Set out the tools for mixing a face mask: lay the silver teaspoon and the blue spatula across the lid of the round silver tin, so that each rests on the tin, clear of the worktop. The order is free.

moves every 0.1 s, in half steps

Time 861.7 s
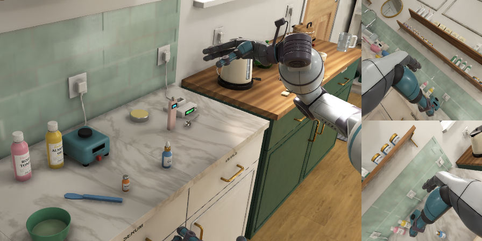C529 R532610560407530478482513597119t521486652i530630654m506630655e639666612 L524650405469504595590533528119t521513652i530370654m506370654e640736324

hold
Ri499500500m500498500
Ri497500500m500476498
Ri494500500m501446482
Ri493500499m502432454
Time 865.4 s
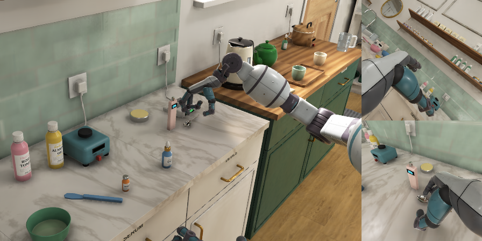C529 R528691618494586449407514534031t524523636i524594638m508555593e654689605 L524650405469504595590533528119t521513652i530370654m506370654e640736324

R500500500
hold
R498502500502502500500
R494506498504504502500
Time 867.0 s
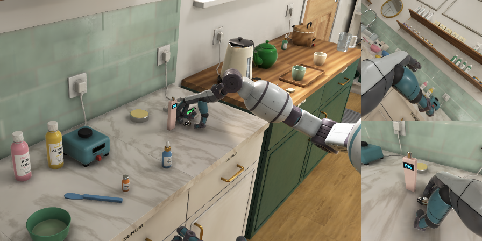C529 R521703617477590462415500553031t524523636i524594638m508554593e660698601 L524650405469504595590533528119t521513652i530370654m506370654e640736324

R506502494500498500500
R510500492500494500500
R516500490498490502500
R522500486496488502500
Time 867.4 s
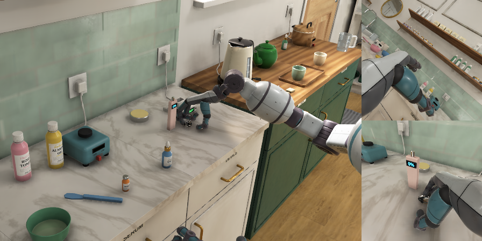C529 R523703615478589461412500548031t524523636i524594638m508554593e661699600 L524650405469504595590533528119t521513652i530370654m506370654e640736324

R524500484496486502500
R522500484496486500500
R520500486496488500500
R516500490498490500500
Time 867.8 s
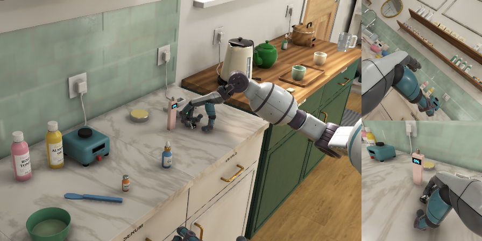C529 R528703612481588457408500540031t524523636i524594638m508554593e663701599 L524650405469504595590533528119t521513652i530370654m506370654e640736324

R508498498498492500500
R500494508498494500500
R496492518498492500500
R500490526498488502500
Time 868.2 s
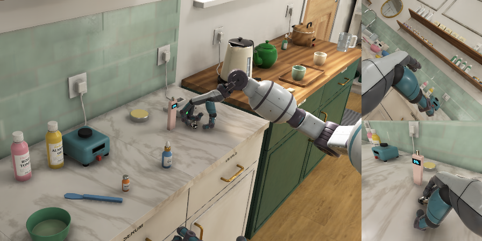C529 R529702614483588455406500534031t524523636i524594638m508554593e662701599 L524650405469504595590533528119t521513652i530370654m506370654e640736324

R502490528496488502500
R502490526496490500500
R502494516498492500500
R502498506
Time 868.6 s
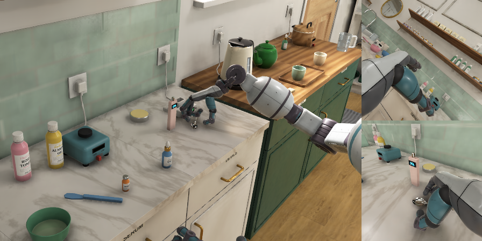C529 R529700619486587452404500528031t524523636i524594638m508554593e659698601 L524650405469504595590533528119t521513652i530370654m506370654e640736324

hold
hold
Rt500500499i500500499
R498502504502502500500t500504498i500496498
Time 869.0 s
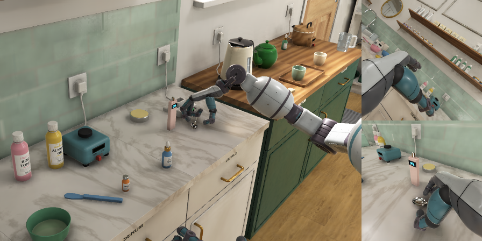C529 R529700619486587452404500528031t524523635i524594637m508554593e659698601 L524650405469504595590533528119t521513652i530370654m506370654e640736324

R498504506506502498500t500507498i501493498
R498504506506502498500t500510498i501490498
R498504504506500498500t500509499i501491499
R498504506506500498500
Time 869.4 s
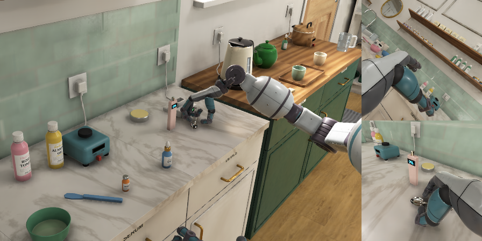C529 R529701620487589456404500529015t524533633i526583635m508554593e660697601 L524650405469504595590533528119t521513652i530370654m506370654e640736324

R498504506508502498500t501505500i501495500
R498504506508502498500t501497499i501498499
R498504506506502498500t501503498i501492497m500500497
R498504506506502498500t500498500i500499500m501500500
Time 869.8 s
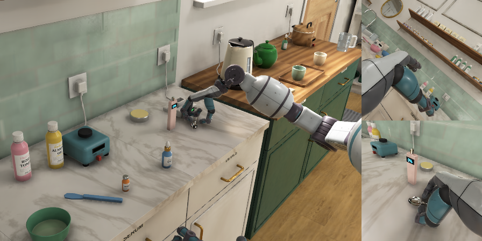C529 R528702622487591461405500530010t525535632i527577633m508554592e660696602 L524650405469504595590533528119t521513652i530370654m506370654e640736324

R498506506506500498500t500502501m500500501
R498508504t500500501i500500501m500500501
R500510502t500507498i501492498m500500497
R500510500t500502500i500501500m499500500
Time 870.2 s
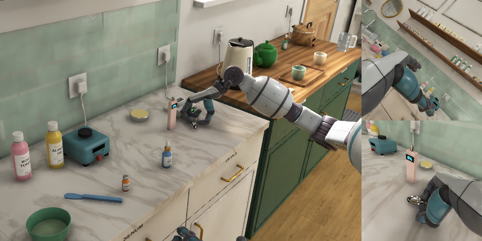C529 R528703622488592463405500530008t525537633i527576634m509554592e660695602 L524650405469504595590533528119t521513652i530370654m506370654e640736324

R500510500m500500501
Ri499505502
hold
hold
